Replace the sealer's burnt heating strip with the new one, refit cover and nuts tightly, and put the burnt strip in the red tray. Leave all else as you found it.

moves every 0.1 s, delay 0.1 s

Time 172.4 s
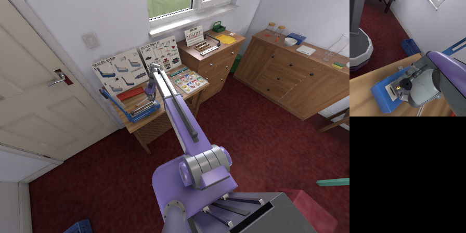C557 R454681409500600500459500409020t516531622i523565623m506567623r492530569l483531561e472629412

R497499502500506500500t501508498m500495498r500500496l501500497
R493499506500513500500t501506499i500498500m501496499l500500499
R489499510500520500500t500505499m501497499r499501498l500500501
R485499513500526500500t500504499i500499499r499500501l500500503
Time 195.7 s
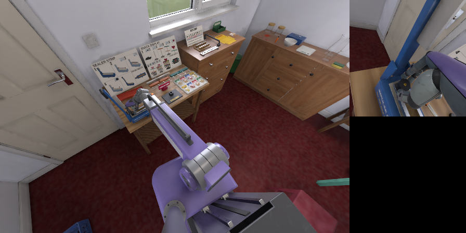C557 R415686379493599490402495519022t517527623i524564623m506565622r492528570l483530560e461635362

Rt499499499i500502500m500502500
Rt499495499i500507499m500505500r500501501l500500501
Ri500508499m500505500r500501503l500500504
Rt499497500i500505499r499501503
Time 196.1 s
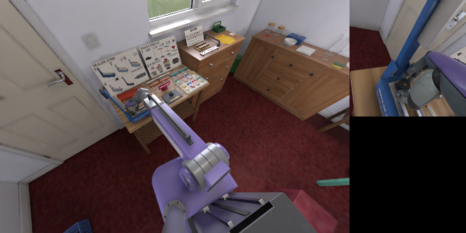C557 R415686379493599490402495518027t516526622i524567623m506567622r492528571l483530561e461635363

Ri500503500m500502500r499501503l499502507
R500499499500503500500i500503501r499501503l499502504
R500499499500510500500i500503501r500501503l499502504
R501499499500520500500t500501500i500503500r500501502
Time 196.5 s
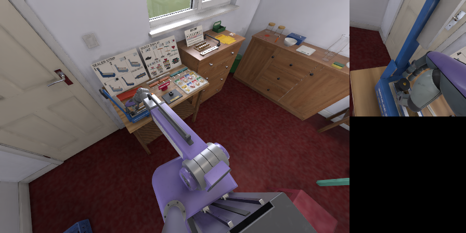C557 R415686379493599490402495519034t515522622i524570623m506571622r492530575l482531567e461635362

R501499499500533500500i500502500r500501502l500501502
R502500498500543500500i500501500l500500502
R502500498500547500500i500499500
R501499498501547500500
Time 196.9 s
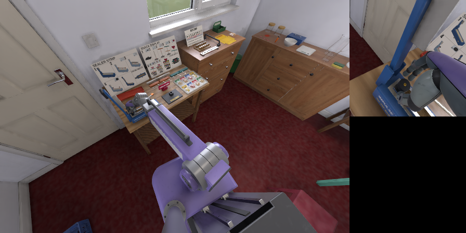C557 R415687379490599493418496557035t515523622i524573623m506572622r491531578l482532569e461634351

R500498498501547499500
R500498499501546500500t500502500i500498500m500498500
R500498500502545500500t500504500i500496500m500496500
R500498500502539499500i500496500
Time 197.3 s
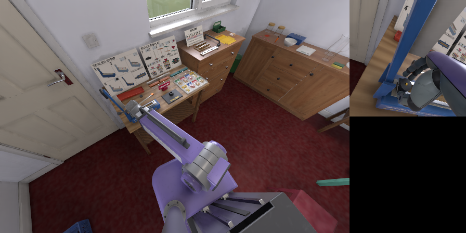C557 R415687379487599500469496595033t515523622i524572623m506571622r491531578l482532570e452634337

R500498500501527499500t500504500i500495500m500496500
Rt500503500i500496500m500497500
R502499501501496499500t500503499i500498500m500499500r500500499
R502500501500482500500t502512497i499495499m500495499r500499496l501500498
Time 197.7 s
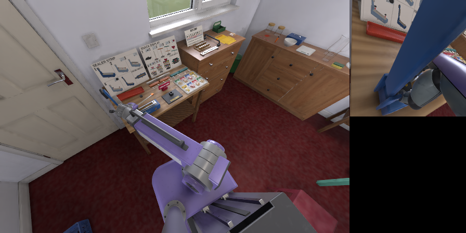C557 R415686379489599506508495600024t515527622i524567623m506566622r491531578l482532570e442634333

R502500501500468500500t502521493i499491498m499491497l502499496
R502500501500459500500t502525490i498489497m499489496r500499496
R502499501500456500500t501522491r500499496l502499496
R502499502500455501500t500521492m500489496r500499496l501499496
